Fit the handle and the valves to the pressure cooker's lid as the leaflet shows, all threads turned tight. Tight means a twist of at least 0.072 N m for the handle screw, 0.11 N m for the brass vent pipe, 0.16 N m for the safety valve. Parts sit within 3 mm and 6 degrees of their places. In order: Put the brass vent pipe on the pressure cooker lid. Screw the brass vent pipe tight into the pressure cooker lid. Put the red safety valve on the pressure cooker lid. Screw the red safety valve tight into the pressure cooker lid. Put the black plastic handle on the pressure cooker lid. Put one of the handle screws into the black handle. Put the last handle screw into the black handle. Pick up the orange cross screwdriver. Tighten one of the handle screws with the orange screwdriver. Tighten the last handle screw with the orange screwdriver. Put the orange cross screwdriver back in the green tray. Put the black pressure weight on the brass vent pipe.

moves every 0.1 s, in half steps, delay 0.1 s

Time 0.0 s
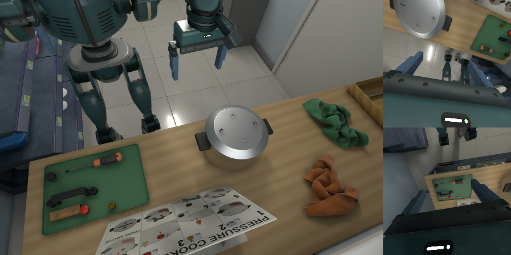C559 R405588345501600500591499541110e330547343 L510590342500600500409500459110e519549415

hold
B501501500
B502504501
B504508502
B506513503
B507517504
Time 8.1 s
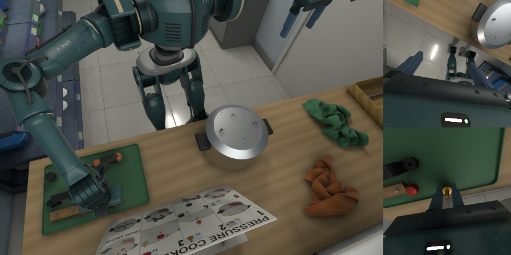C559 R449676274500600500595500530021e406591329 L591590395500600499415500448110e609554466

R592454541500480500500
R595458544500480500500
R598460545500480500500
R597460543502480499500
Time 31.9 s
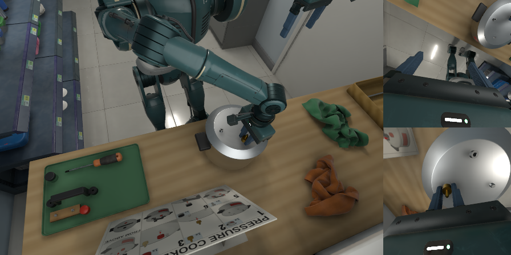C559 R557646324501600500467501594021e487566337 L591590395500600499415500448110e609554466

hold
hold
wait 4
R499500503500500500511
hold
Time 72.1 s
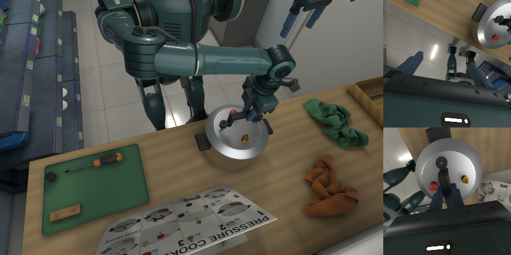C559 R556630339500600500529500404021e481571331 L591590395500600499415500448110e609554466

R499530496
R499530496500498500500
R499522498
R500520500
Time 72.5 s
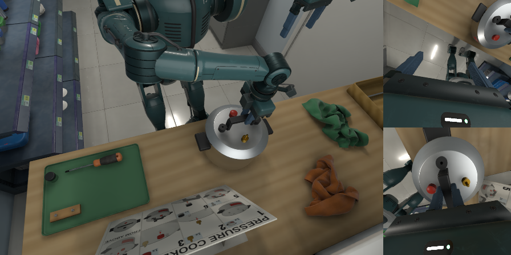C559 R556636338500600500530500405021e481574330 L591590395500600499415500448110e609554466

R500518500
R500510500
hold
hold
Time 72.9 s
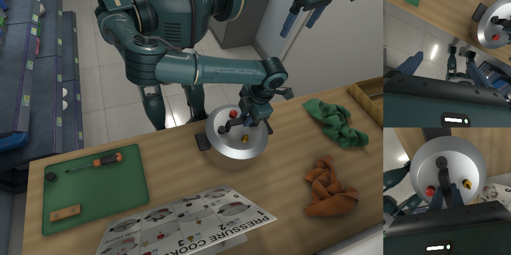C559 R556638338501600500530500405021e481575330 L591590395500600499415500448110e609554466

R500504500501500502511
hold
hold
hold
R498486501
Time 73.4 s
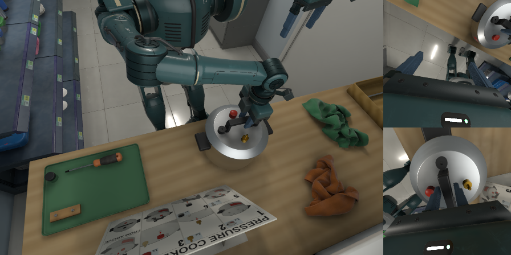C559 R556639338500600500530500405032e481575330 L591590395500600499415500448110e609554466

R497460499
R480448489500500500487
R449452476
R421474462
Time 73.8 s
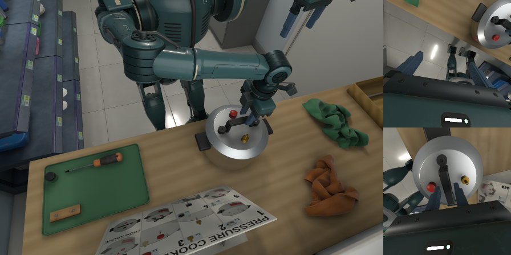C559 R553631337500600500530500404027e475570329 L591590395500600499415500448110e609554466

R406504454500500500500e407492470
R401524451
R399528452
R399530452
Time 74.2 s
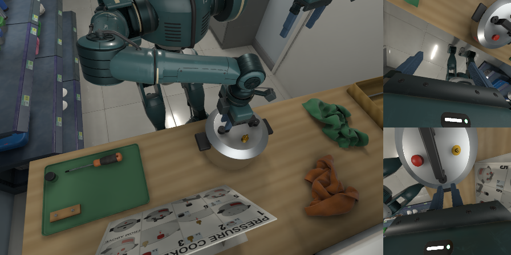C559 R532632326500600500530500404019e453571323 L591590395500600499415500448110e609554466

R399530452
R399528452
R399528452e408514507
R399530452
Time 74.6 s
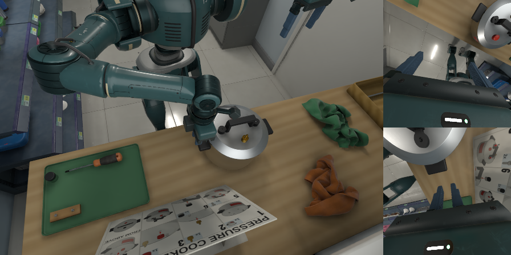C559 R509638315500600500530500404019e431575322 L591590395500600499415500448110e609554466

R401528451
R401528451
R399528452
R399528452
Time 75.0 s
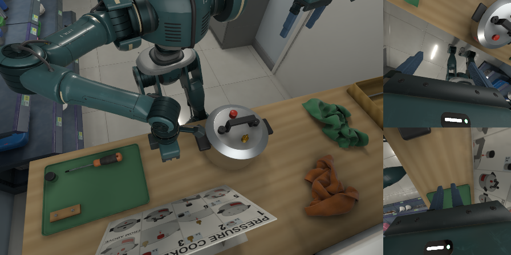C559 R487645304500600500530500404019e413581327 L591590395500600499415500448110e609554466

R399528452
R401528451e443516532
R401528451500500500500
R401528451
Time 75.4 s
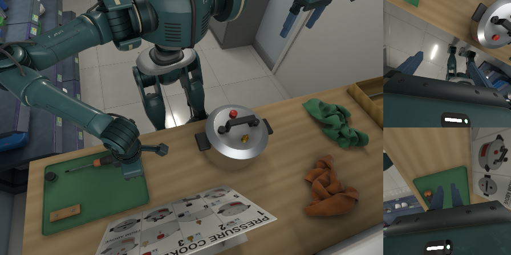C559 R464651293500600500530500405019e400586334 L591590395500600499415500448110e609554466

R399530452
R401528449
R401528449
R401528451
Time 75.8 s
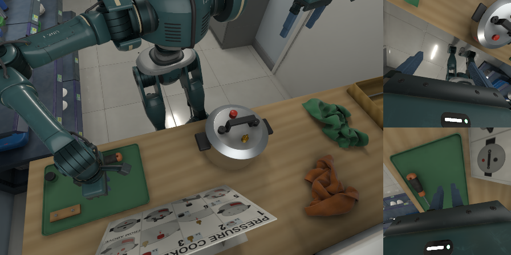C559 R442657281500600500530500404019e393590339 L591590395500600499415500448110e609554466

R399528452500500500500
R406532454e504500499
R418540458e511502488
R440542468
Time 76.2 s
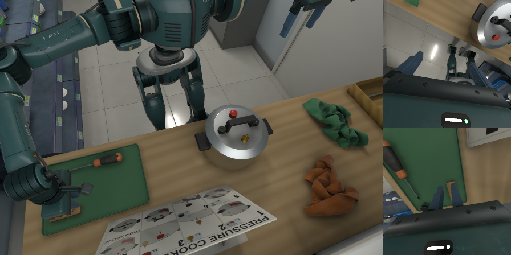C559 R420664271500600500530500404019e393592339 L591590395500600499415500448110e609554466

R468546485
R490534495
hold
hold
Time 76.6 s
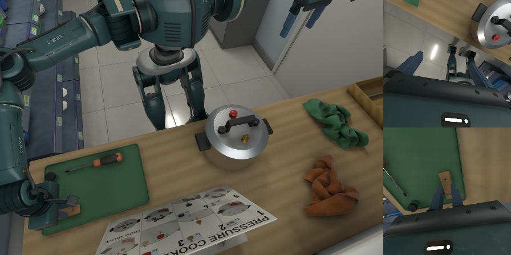C559 R414673267500600500530500405019e395594337 L591590395500600499415500448110e609554466

hold
hold
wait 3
R510514505
R517528507
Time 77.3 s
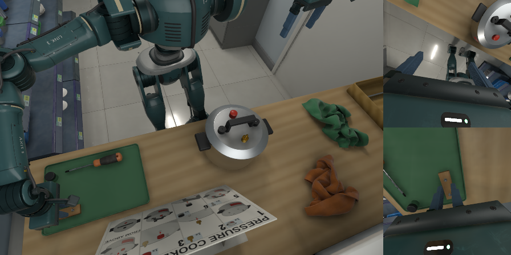C559 R414673268500600499530499404019e395594337 L591590395500600499415500448110e609554466

R513534507
R505532503
R500520500
hold
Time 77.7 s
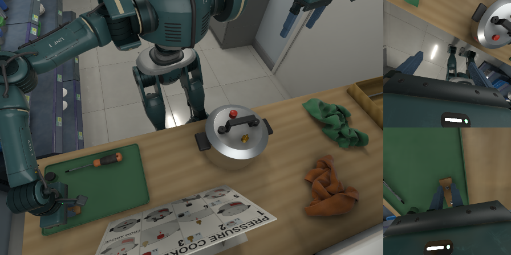C559 R417680269500600500530500405019e397595336 L591590395500600499415500448110e609554466

hold
hold
R500500500500500500496
hold
R500500500500500500496
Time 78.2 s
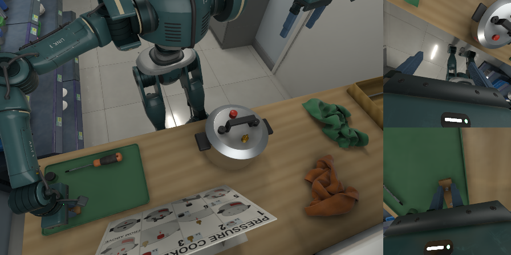C559 R417680269500600499530499405015e397595336 L591590395500600499415500448110e609554466

hold
R500500500502500499497
hold
R500500500500500500497
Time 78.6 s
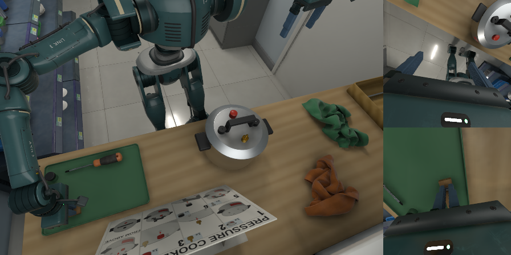C559 R417680269500600500530500405009e397595335 L591590395500600499415500448110e609554466

hold
hold
hold
R500474500
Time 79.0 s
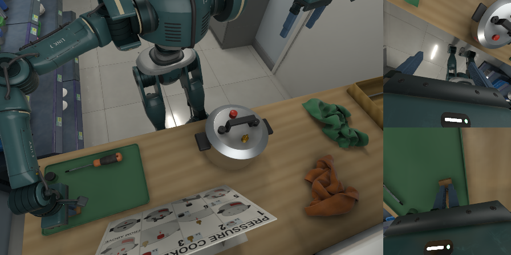C559 R417680269500600500530500405008e397595335 L591590395500600499415500448110e609554466

R508450504
R537442518
R566444532
R586452541
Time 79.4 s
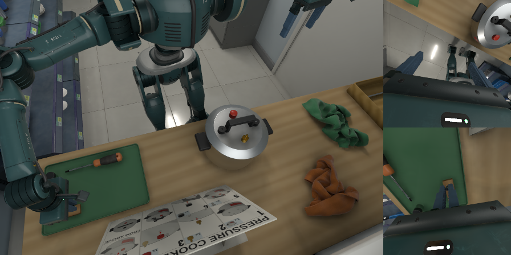C559 R424668272500600500530500405008e393593339 L591590395500600499415500448110e609554466

R596460546
R598464547e510484493
R598464547500500500500e517482486
R599464549e522484483
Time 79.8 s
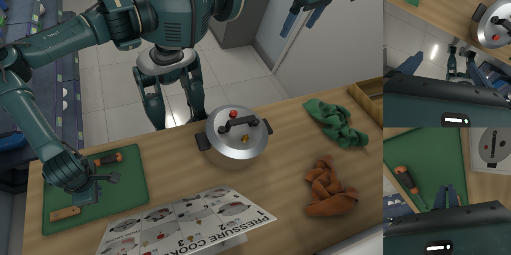C559 R446660283500600500530500405008e395589337 L591590395500600499415500448110e609554466

R598464547e529482479
R598464547e538480474
R598464547500500500500e546478471
R598464547e555478468
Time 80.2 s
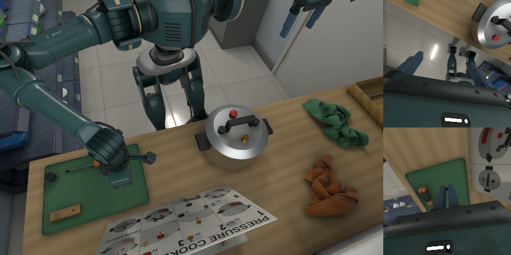C559 R468651294500600500530500404008e403585332 L591590395500600499415500448110e609554466

R598464547e561476468
R598466545e566472471
R598464545
R598464545
